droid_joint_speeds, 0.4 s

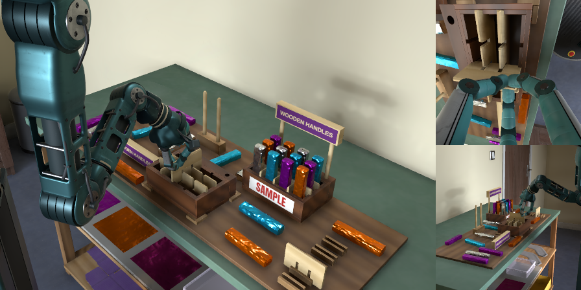R joints -56 -11 129 -35 -81 -128, 308 217 135, 16 15 -98, -99 0 -16, 2, tips 0 -7 151, 6 3 151, -12 7 153. Torso joints 766. Base. Camera 141 -757 834, 23 81 -55, 97 -26 2

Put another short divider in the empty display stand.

[0.01, 0.00, -0.09, 0.01, 0.05, 0.03, 1.00, 0.000, 0.000, 0.000, 0.000, 0.000, 0.000, 0.000, 0.000, 0.000, 0.000, 0.000, 0.000, 0.000]
